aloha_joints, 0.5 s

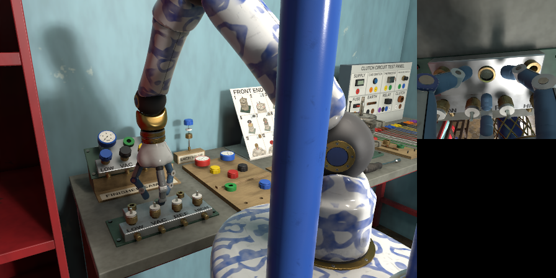R joints -55 34 -26 112 22 40 128, 416 234 42, 0 -1 -100, -39 -92 1, 46, tips 0 -31 146, 27 15 147, -27 16 147. Torso joints 514. Base. Camera -306 328 407, 91 -30 -29, -31 -95 -1
[-0.956, 0.585, -0.459, 1.958, 0.383, 0.690, 2.238, 0.32, 0.000, -0.031, 0.146, 0.027, 0.015, 0.147, -0.027, 0.016, 0.147, 0.514, 0.000, 0.000, 0.000]

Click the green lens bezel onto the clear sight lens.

[-0.811, 0.476, -0.499, 2.041, 0.333, 0.705, 2.038, 0.32, 0.000, -0.031, 0.146, 0.027, 0.015, 0.147, -0.027, 0.016, 0.147, 0.514, 0.000, 0.000, 0.000]
